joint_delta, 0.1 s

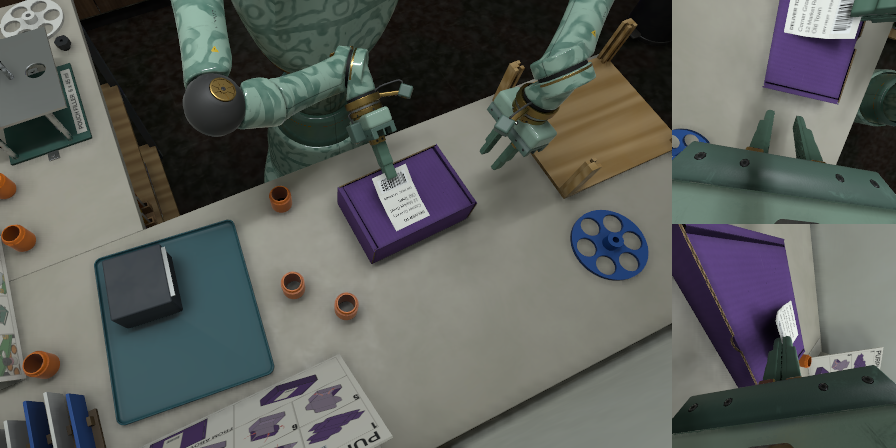R joints 92 19 -116 124 53 -114 64, 484 -53 114, 84 3 -54, 54 1 84, 0. L joints 100 32 -95 84 127 -90 -11, 554 125 160, 1 -23 -97, -100 -3 0, 28. Torso joints 316. Camera 851 -346 907, -36 18 -92, 42 91 1

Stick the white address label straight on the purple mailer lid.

R482495488494484493513500 L499500500500500500500500
